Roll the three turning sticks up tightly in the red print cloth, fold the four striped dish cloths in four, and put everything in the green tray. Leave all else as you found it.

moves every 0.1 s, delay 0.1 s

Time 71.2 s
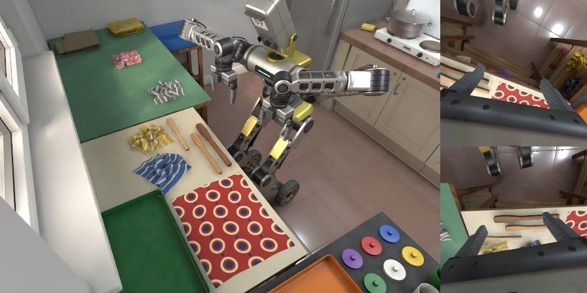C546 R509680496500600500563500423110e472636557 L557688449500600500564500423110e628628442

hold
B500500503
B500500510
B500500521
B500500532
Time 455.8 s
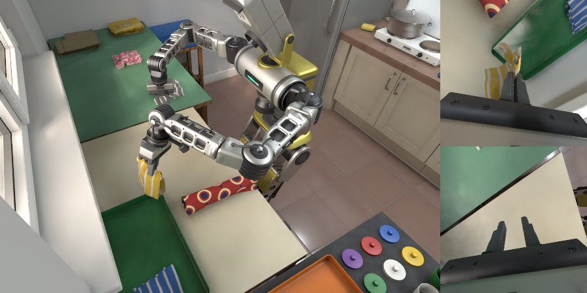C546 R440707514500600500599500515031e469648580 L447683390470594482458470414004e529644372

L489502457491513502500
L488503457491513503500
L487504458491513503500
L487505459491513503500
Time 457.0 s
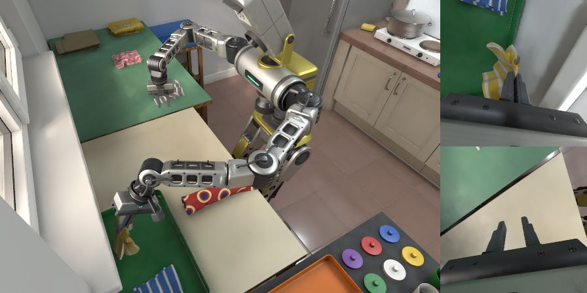C546 R440707514500600500599500515031e469648580 L431692347449581471430441459004e531650370

L492516488497501502500
L494512492498502501500
L497506496
hold
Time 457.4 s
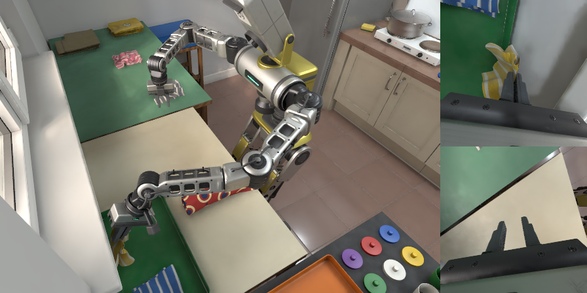C546 R440707514500600500599500515031e469648580 L428697343447580470430439462004e528653372

L500500500499500501500
hold
hold
hold
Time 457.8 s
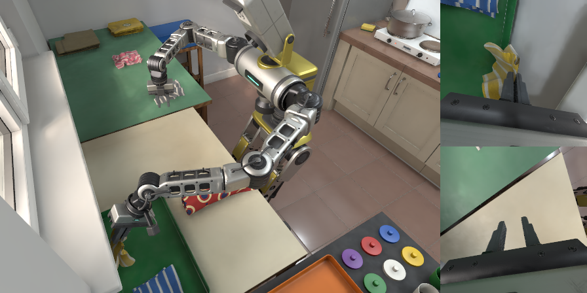C546 R440707514500600500599500515031e469648580 L428698343446579470431438463004e529653372

hold
hold
hold
hold
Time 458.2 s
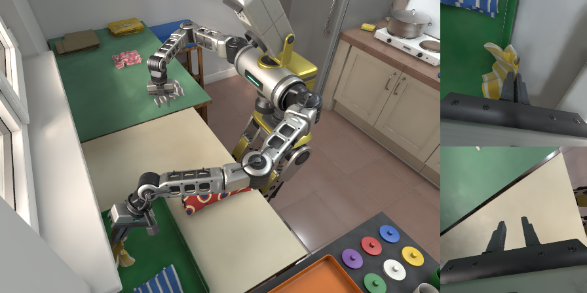C546 R440707514500600500599500515031e469648580 L428697343446579470431438463004e529653372

hold
hold
hold
hold
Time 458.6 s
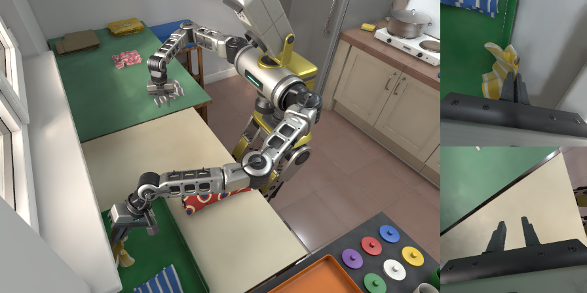C546 R440707514500600500599500515031e469648580 L428697343446579470431438463004e528653372

L500506501
L501512501
L502515502
L505513502501500500500
L511511504501500499500
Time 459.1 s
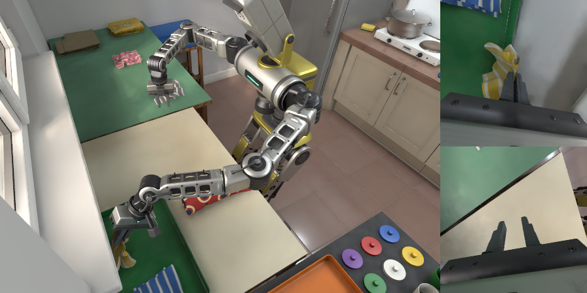C546 R440707514500600500599500515031e469648580 L429702344446579470431439463004e530656372

L517507505
L522506506e524498484
L525506507e526499484
L525507507501500499500
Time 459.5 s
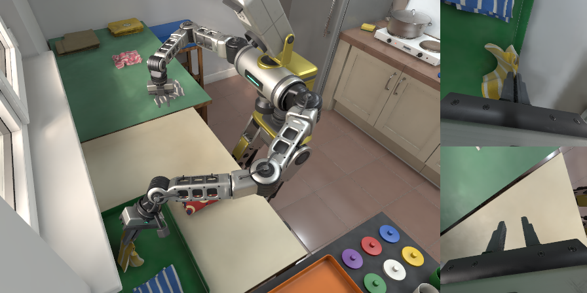C546 R440707514500600500599500515031e469648580 L436706346447579470430439462004e539656366

L523507507
L522509506501500498500
L521509505501500498500
L520510505501500498500
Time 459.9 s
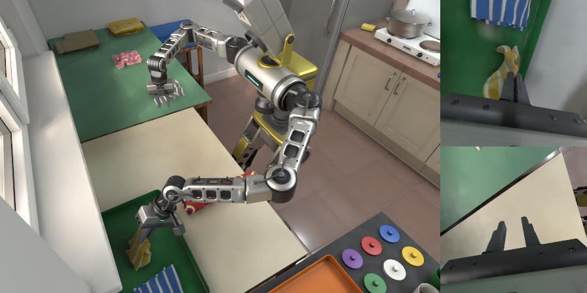C546 R440707514500600500599500515031e469648580 L446709348449581471429441461004e547657362

L520511505501500498500
L518513505501500498500
L517515504501500498500
L516517504501500498500
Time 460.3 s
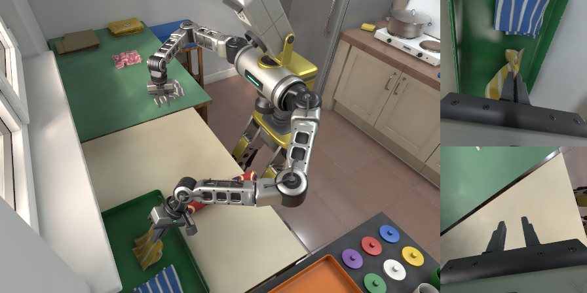C546 R440707514500600500599500515031e469648580 L454714351451582472428443461004e553659360

L514518504501500498500
L512519504501500498500
L510519503501500499500
L509518502501500499500
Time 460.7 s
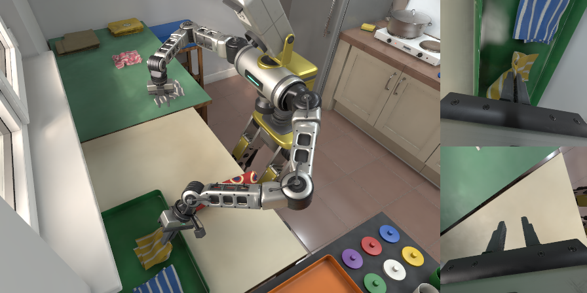C546 R440707514500600500599500515031e469648580 L460722352453584473426446460004e557661359

L507515501501500498500
hold
L501503501
hold
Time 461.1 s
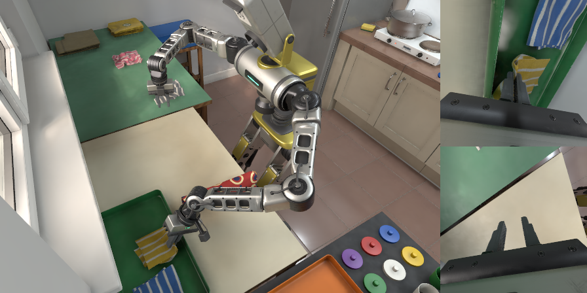C546 R440707514500600500599500515031e469648580 L462727353454585474425448459004e557663360

L500500500
L499499500
L498498503
L496498507
L494497511e493497501
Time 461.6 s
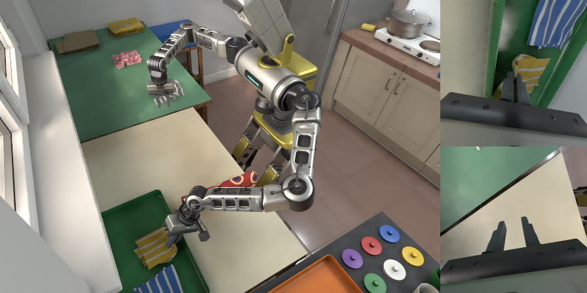C546 R440707514500600500599500515031e469648580 L462726353454585474425448459004e557663360

L492496513
L493496512
L495497509
hold
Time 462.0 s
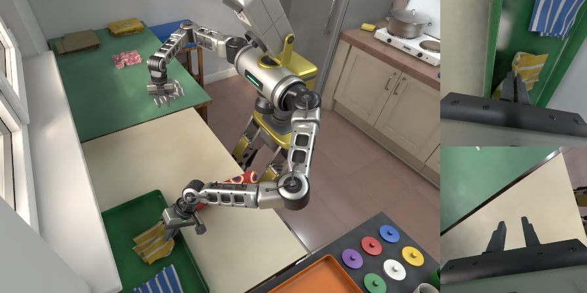C546 R440707514500600500599500515031e469648580 L459725358454585474425448459004e553662360

L499500502
hold
hold
hold
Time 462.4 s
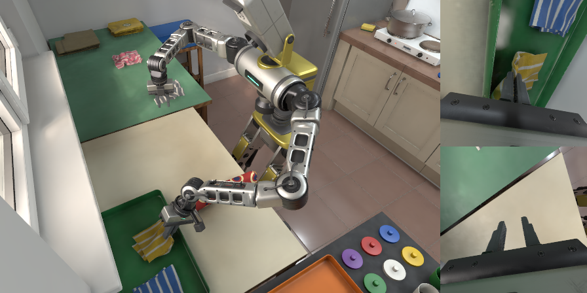C546 R440707514500600500599500515031e469648580 L459725359454585474425448459004e553662361

hold
L498501496500500501500
L496503492
L495505487499500501500
L493505485
L492504484
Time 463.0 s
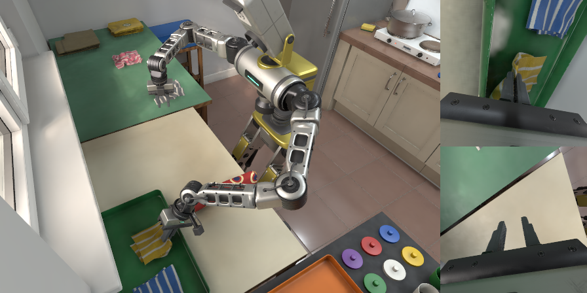C546 R440707514500600500599500515031e469648580 L457726355453584473426446459004e552663361

L490503485
L490502486
L489501486
L491501488
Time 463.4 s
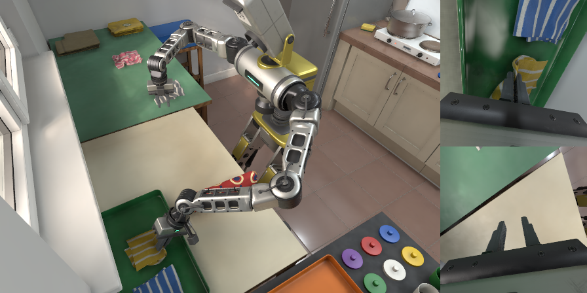C546 R440707514500600500599500515031e469648580 L453727349453584473426446459004e548664363

L493501492
L497501496
L499500499
hold
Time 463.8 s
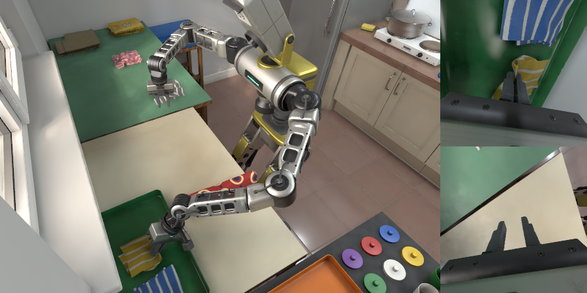C546 R440707514500600500599500515031e469648580 L450728346453584473426446459004e546664364

hold
hold
L500500500500500500516
L501499500
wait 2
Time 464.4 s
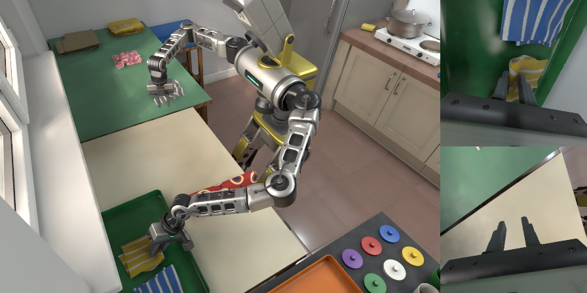C546 R440707514500600500599500515031e469648580 L451727346453584473426446459020e547664364

L500499500
L501498501
L504495502
L507493504
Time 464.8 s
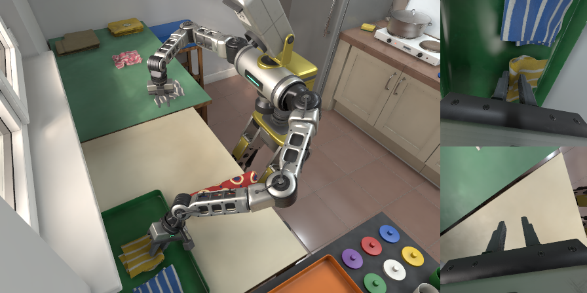C546 R440707514500600500599500515031e469648580 L451726346453584473426446460020e547663363

L510491506
L513490508
L515488509
L515486508
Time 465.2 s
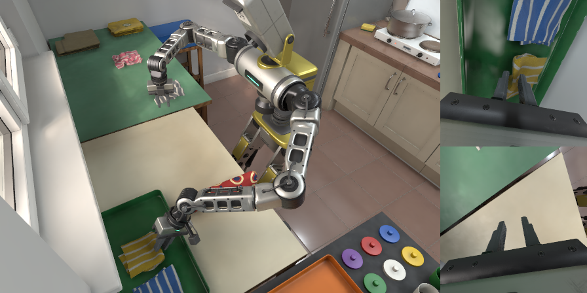C546 R440707514500600500599500515031e469648580 L457722350453584473426446460020e553661360

L509483507502499498500
L504480507504497496500
L501472509505497496500e493485499
L501467510505497496500e493483499
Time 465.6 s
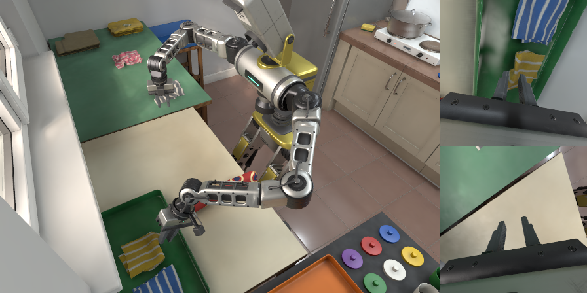C546 R440707514500600500599500515031e469648580 L459713353457587476425451455020e554657359

L501469509505497495500e493485500
L501478507505497495500
L500488503
hold
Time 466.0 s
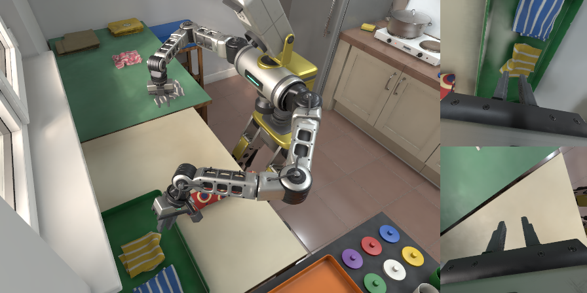C546 R440707514500600500599500515031e469648580 L460703356463591480425458449020e552652359

L500500500
hold
L500500500500498500505
L499501499503492500500
L498501499506487500504
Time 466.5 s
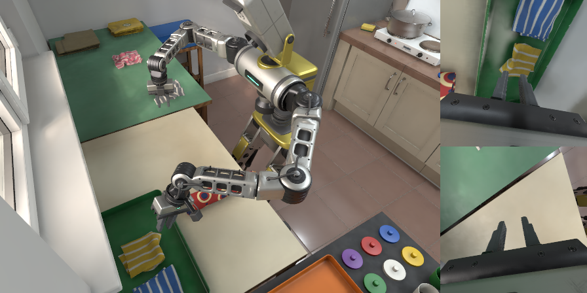C546 R440707514500600500599500515031e469648580 L460703356464591479426458447025e551652360

L496502499507484501500
L495504499507483501504
L494505498507483500500
L493505498507483500504
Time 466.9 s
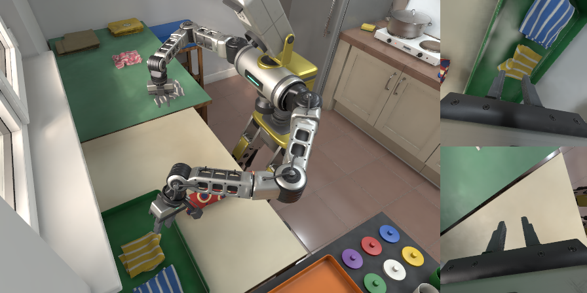C546 R440707514500600500599500515031e469648580 L458704355468593481441465427033e547654361

L493505497506483501500
L493505497506483501505
L492506497507483501500
L492506497507483501504
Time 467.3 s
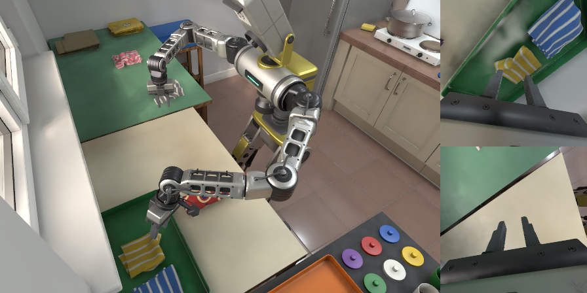C546 R440707514500600500599500515031e469648580 L455706354472594482462472412042e542655364

L493506497507484500500
L494506498507484500500
L494507498506483500500e489501507
L494507498505482500504e488499507
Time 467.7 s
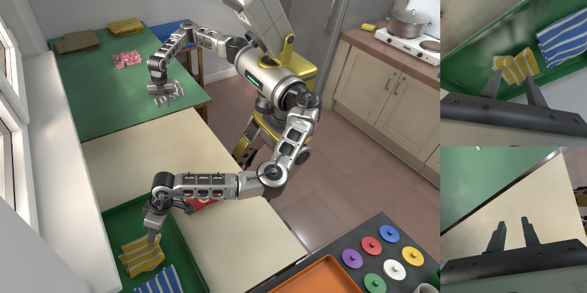C546 R440707514500600500599500515031e469648580 L452709353476596486485482403046e537656367

L494507498504482500500
L495508497504483499500
L495509498505483499500
L495509498505483500504
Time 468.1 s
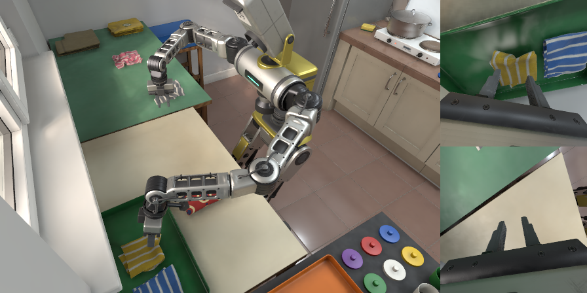C546 R440707514500600500599500515031e469648580 L450712352480597487511489401050e531657371

L495510498505483500500
L496510498505482500500
L497510499505482499500
L499510499504484499500
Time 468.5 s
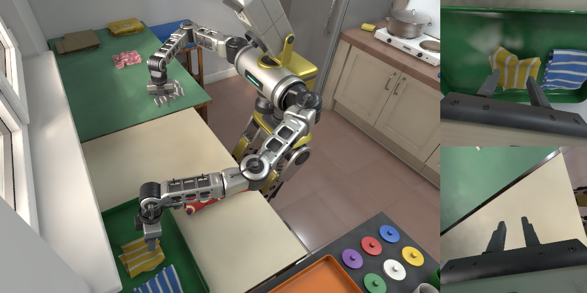C546 R440707514500600500599500515031e469648580 L448717351484598490537497407054e526658376

L502512501503490500500
L505514503501496500503
R500500500 L506514503500499500500
L507512504
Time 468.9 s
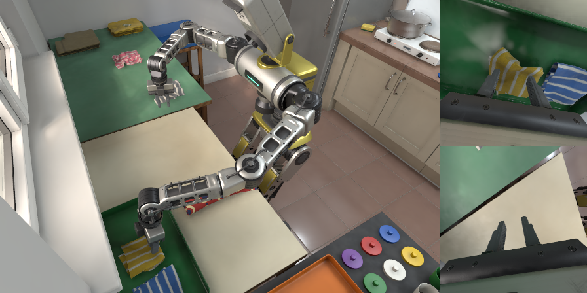C546 R440707514500600500599500515031e469648580 L449722352486599491548499412057e526661376

L508512504
L508512504
L506511503500500500497
L504509503
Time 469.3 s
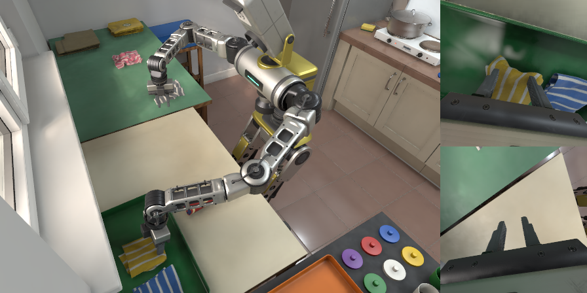C546 R440707514500600500599500515031e469648580 L452727353485599491548499412057e530664373

L502506501
L501505501500500500506
hold
L499501502500500500505
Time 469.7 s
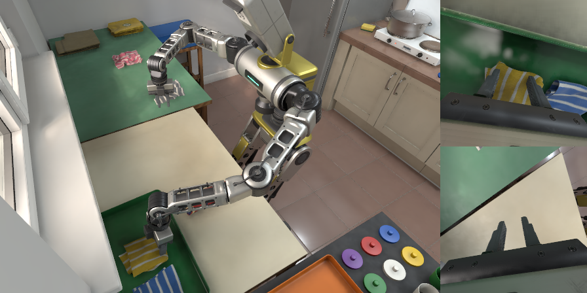C546 R440707514500600500599500515031e469648580 L453730354485599491548499412060e531665373

L499500502
L499500503500500500504
L499500503
L499500502500500500504
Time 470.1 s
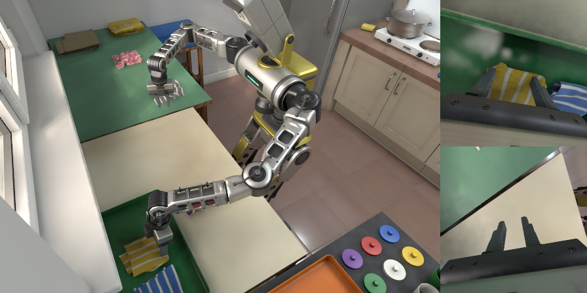C546 R440707514500600500599500515031e469648580 L452729355485599491548499412068e531665373

L499500502
L499500502500500500504
L499500502
L499500502500500500504
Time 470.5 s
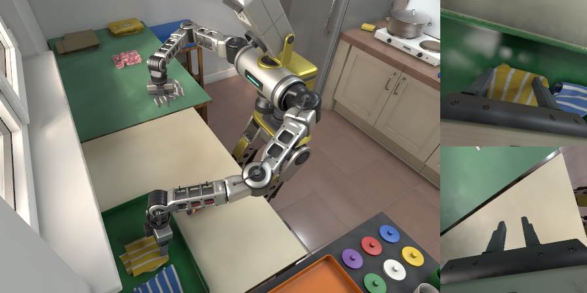C546 R440707514500600500599500515031e469648580 L452730356485599491548499412076e530665374

L500500502
L500500502
L500500502
L499499502
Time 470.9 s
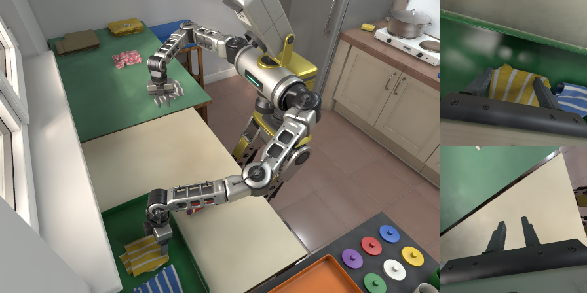C546 R440707514500600500599500515031e469648580 L452730356485599491548499413080e530665374

L500496502e500495498
L501491501500500500494
L502486501500500500495
L503482503500500500496
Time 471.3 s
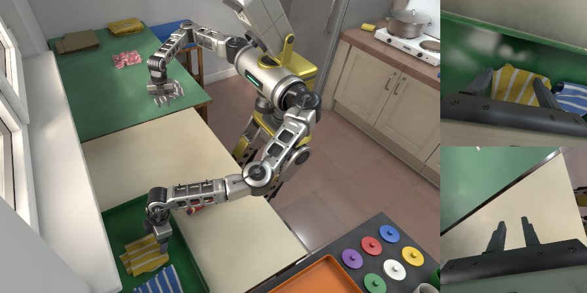C546 R440707514500600500599500515031e469648580 L452727357485599491548499412074e531663372

L505475505
L507469506500500500490
L508467509
L508470511501500500488
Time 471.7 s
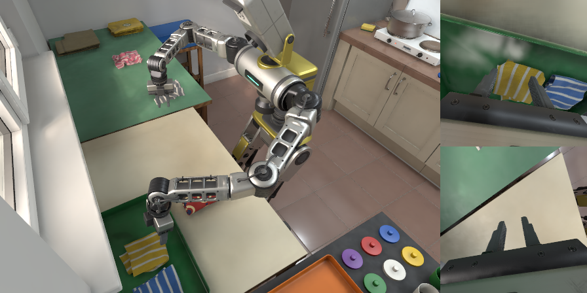C546 R440707514500600500599500515031e469648580 L454716359485598491548499412062e535659368

L508475512
L507480511
L504489507
hold
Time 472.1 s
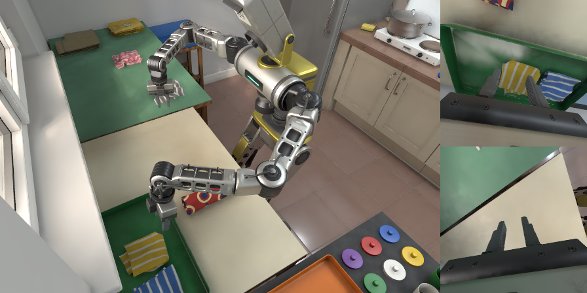C546 R440707514500600500599500515031e469648580 L458706364485599492548500412050e538656366

L500500500
hold
L500500500500501500500
R503499496500499500500 L503499500499507499500e501495498
R506499491500497500500 L506499501499513498497
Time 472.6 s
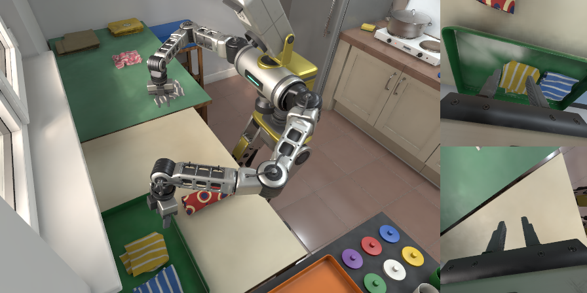C546 R440707514500600500599500515031e469648579 L458705365485599492547500412050e538655366

R511498483500496500500 L512498502500515497500
R516497476500496500500 L517497502500516497500
R522496468500496500500 L522496503499516497500
R525495463500495500500 L526495504499516497497
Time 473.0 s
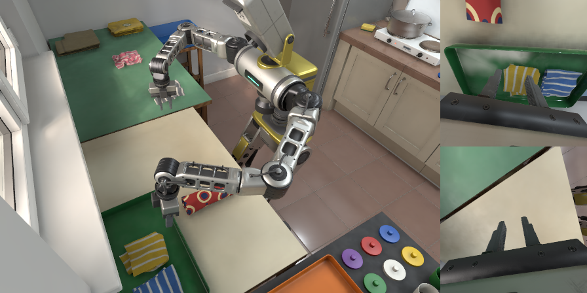C546 R445706505500600500598500521031e464649573 L464704365487599494526497403047e544654363

R528495459500495500500 L528495504500516497500
R530495456500496500500e477499459 L530495504500515497500
R531495454500496499500 L531495505500515497500
R531495454500496499500 L531495506500516497497
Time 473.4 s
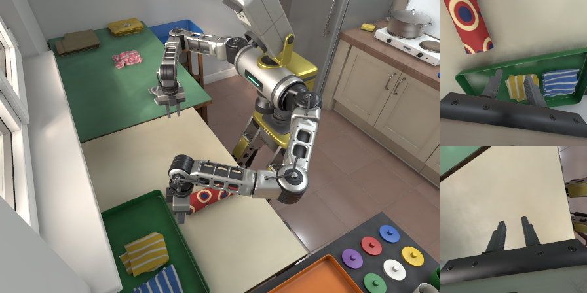C546 R457704487500600500596500527031e454649557 L476702367490599495503495400044e554654359

R530496455500496500500 L530496507500516497500e523494494
R529497457500496500500 L529497506499516497500e522493495
R527498460499496500500 L526498506499516497500
R525499462499496500500 L524499507500516497497
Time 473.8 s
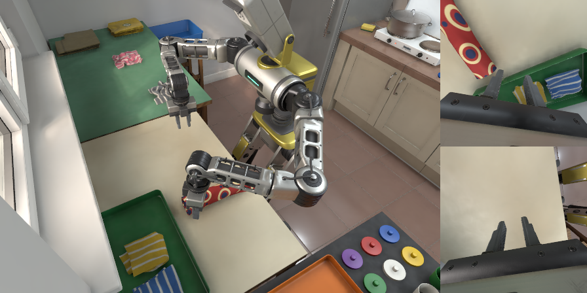C546 R470702468500600501594500533031e449649535 L489700369493600496478494403041e564652356

R524500462499497500500 L523500508501516497500
R525501460500497500500 L524501508501516498500
R526501459500497500500 L525502509500517498500
R527501458 L526502509500517498497
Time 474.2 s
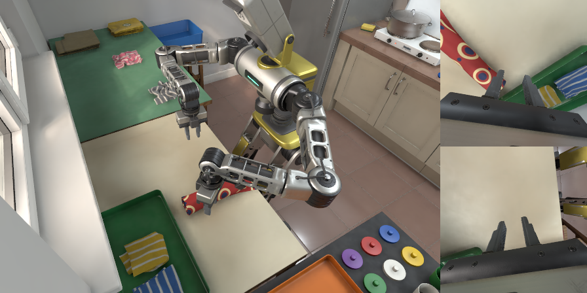C546 R480702451500600501593500538031e450650514 L499700373495600498456496411038e572651356

R527501459499498500500 L525502510501517498500
R527501460499497500500 L524502509501516499500
R525501462500497500500 L523502509500516499500
R523502464500497500500e519498464 L521503508500517498497
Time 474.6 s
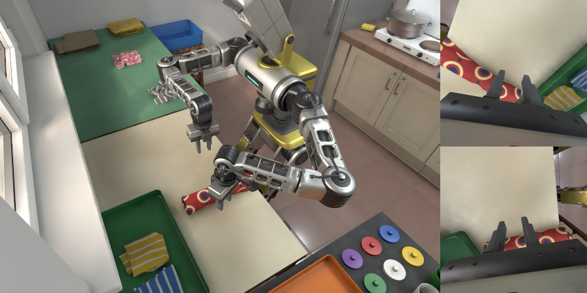C546 R492703434500600500591500541031e457651494 L510701377497600499435497424035e581651356

R520501469499497500500e518497470 L518503507501517498500
R516501475499498500500e516497476 L515502506501517498500
R511501482499498500500e511500485 L511501505500517498500
R507500489500497500500 L507501503500515498500
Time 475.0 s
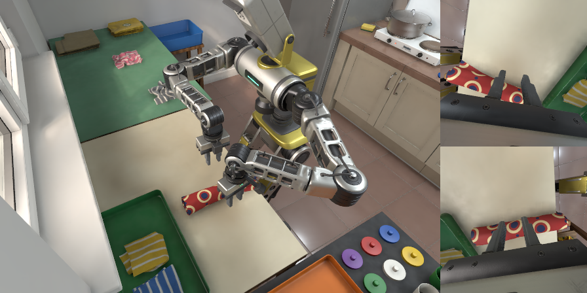C546 R500703421500600500590500544031e464650483 L517702380499600500418499443032e586650356

R503500495 L503501501500509499500
R501500498 L501500500
L500500500500501500500
hold
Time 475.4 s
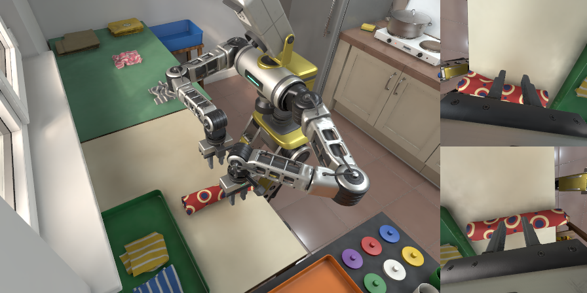C546 R501703419500600501589500546031e465650482 L518703380501600499412500453032e586650356

hold
B499500500
B498500503
B495500509
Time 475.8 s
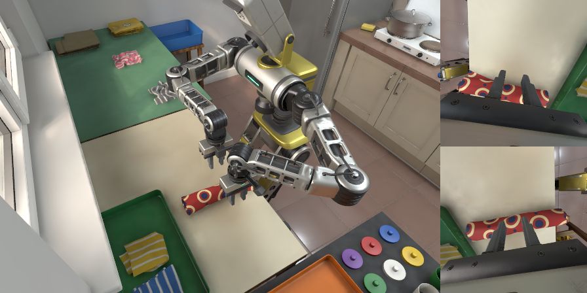C546 R501703419500600500588500547031e465650482 L519703380501600499411500453032e587650356

B492500517
B488500524
B485500530
R501500500 L501499500 B482499536
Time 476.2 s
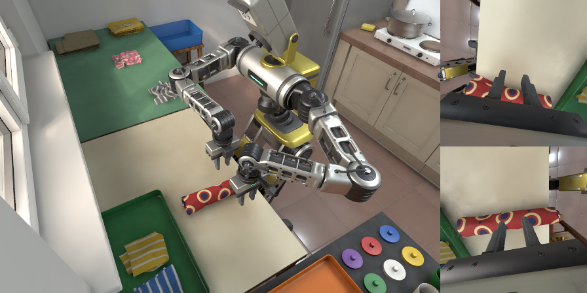C546 R510703418500600500585500552031e470650477 L530703380501600500415500448032e599650361

B479499542
B476499548
L501500500 B473499554
L501500500500499500500 B471498559
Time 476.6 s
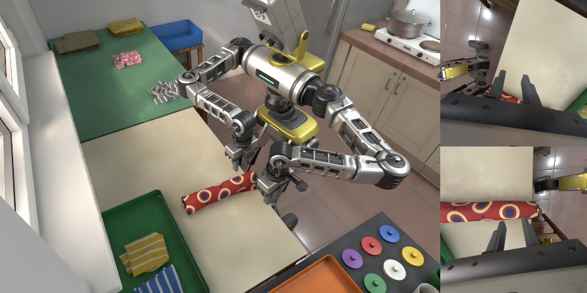C546 R528703417500600500577500564031e480650470 L554703382501600500423500436032e625650373

B468498564
L500500500 B466498569
R501499500 B464498573
B462497576
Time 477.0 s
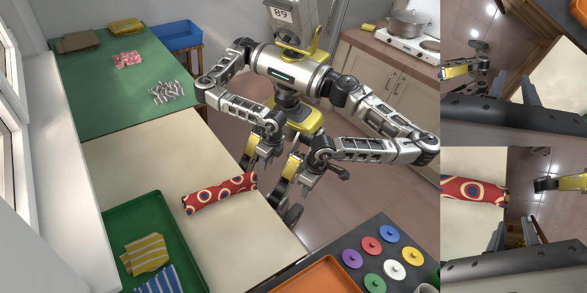C546 R555703419499600500563500578031e497650462 L587703390501600500438500421032e658650396

B461497578
R500500500 B460497581
B459497583
B458497585
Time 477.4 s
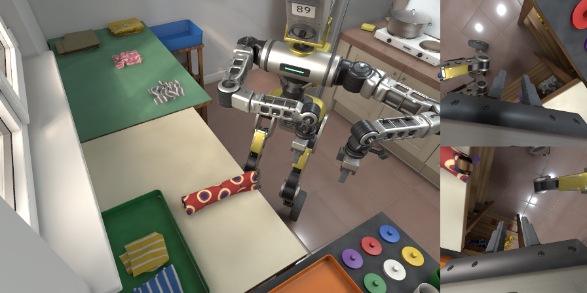C546 R585703430499600500542500591031e519650458 L623703409501600500459500409032e691650432

B457496586
R500500501500500499500 B457496587
B457497586
B458497585
